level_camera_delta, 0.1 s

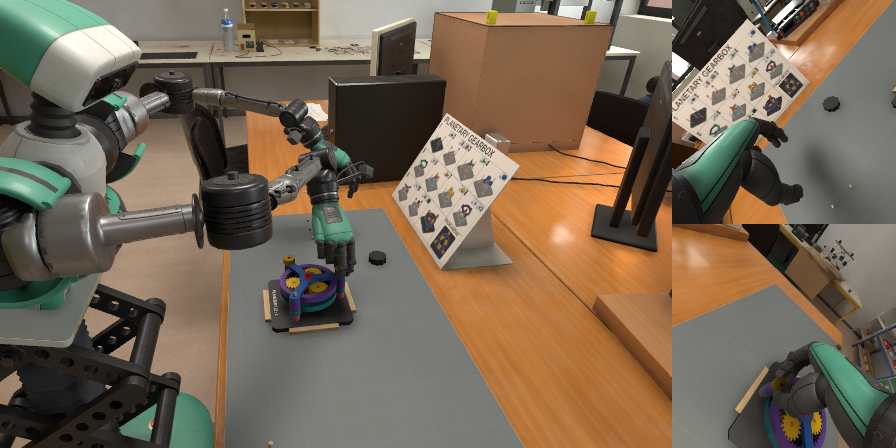R 18 550 802, 1 100 0, 32 0 -95, 16, tips 14 31 124, 24 63 125, 5 62 125, -10 43 56, -22 42 51. L 5 516 1099, 0 100 0, -99 0 11, 67, tips 15 -6 124, 24 -88 125, 6 -87 125, -10 -40 66, -21 -39 60. Base. Camera 1377, 1 49 87, 100 -2 0

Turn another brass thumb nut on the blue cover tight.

R501499500499495500487t499500500i501500500m500501500r500500500l500500500 L501500500500500500499t500500500i500500500m500500500r500500500l500500500 B500500500
